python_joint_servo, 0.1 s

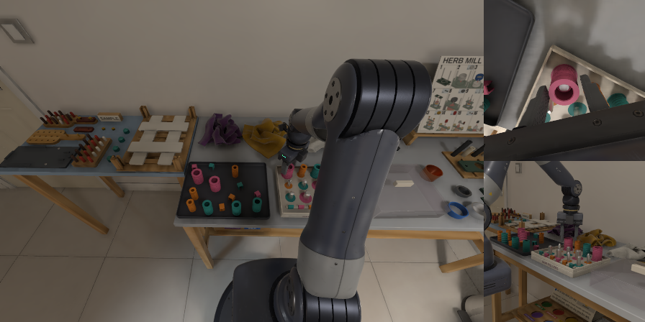R joints 4 35 93 0 52 -47, 489 -28 869, 0 0 -100, 68 -73 0, 48. Torso joints 451. Base. Head 0 50. Camera 18 153 1472, 64 0 -77, 0 -100 0
arm.servo_j([0.067, 0.604, 1.628, 0.006, 0.910, -0.822])
arm.gripper.move(0.048)
torso.move(0.451)
base.move(0.000, 0.000, 0.000)
head.move(-0.001, 0.877)

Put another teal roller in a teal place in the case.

arm.servo_j([0.060, 0.555, 1.622, 0.005, 0.965, -0.814])
